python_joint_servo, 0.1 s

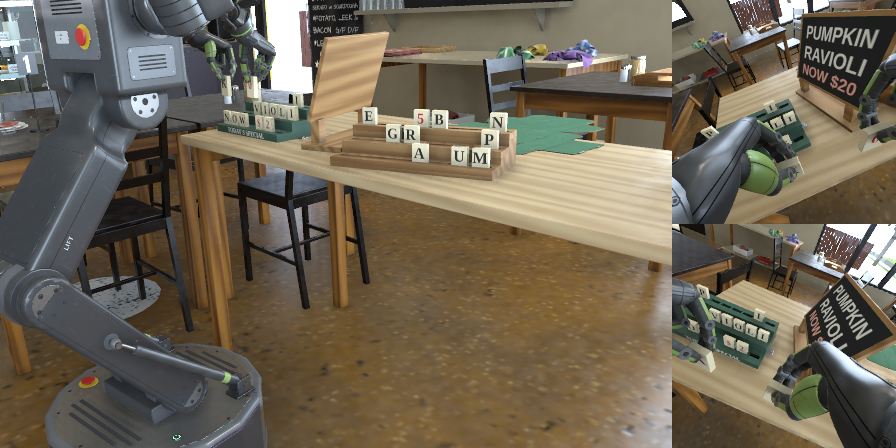R joints 116 26 -114 134 -125 69 -45, 394 -12 976, 5 33 -94, 99 -16 0, 7, tips 15 35 124, 24 58 125, 7 56 125, -10 43 56, -22 42 51. L joints 71 60 -69 131 62 -66 70, 423 128 971, -6 -34 -94, -99 16 1, 7, tips 16 -35 125, 25 -56 126, 6 -58 125, -10 -43 56, -22 -42 51. Torso joints 393. Base. Camera -735 -1246 1127, 72 62 -32, 64 -77 -4
right.servo_j([2.031, 0.456, -1.997, 2.338, -2.182, 1.204, -0.791])
right.gripper.move(0.007)
right.move_thumb(0.015, 0.035, 0.124)
right.move_index(0.024, 0.058, 0.125)
right.move_middle(0.007, 0.056, 0.125)
right.move_ring(-0.010, 0.043, 0.056)
right.move_little(-0.022, 0.042, 0.051)
left.servo_j([1.248, 1.046, -1.201, 2.280, 1.082, -1.159, 1.215])
left.gripper.move(0.007)
left.move_thumb(0.016, -0.035, 0.125)
left.move_index(0.025, -0.056, 0.126)
left.move_middle(0.006, -0.058, 0.125)
left.move_ring(-0.010, -0.043, 0.056)
left.move_little(-0.022, -0.042, 0.051)
torso.move(0.393)
base.move(0.000, 0.000, 0.000)

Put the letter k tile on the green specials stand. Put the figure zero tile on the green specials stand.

right.servo_j([2.027, 0.451, -1.996, 2.316, -2.179, 1.195, -0.804])
right.gripper.move(0.000)
right.move_thumb(0.015, 0.053, 0.118)
right.move_index(0.022, 0.051, 0.122)
right.move_middle(0.005, 0.045, 0.120)
right.move_ring(-0.010, 0.044, 0.056)
right.move_little(-0.021, 0.041, 0.052)
left.servo_j([1.249, 1.037, -1.201, 2.255, 1.087, -1.154, 1.198])
left.gripper.move(0.000)
left.move_thumb(0.018, -0.055, 0.117)
left.move_index(0.022, -0.045, 0.122)
left.move_middle(0.006, -0.050, 0.121)
left.move_little(-0.021, -0.042, 0.051)
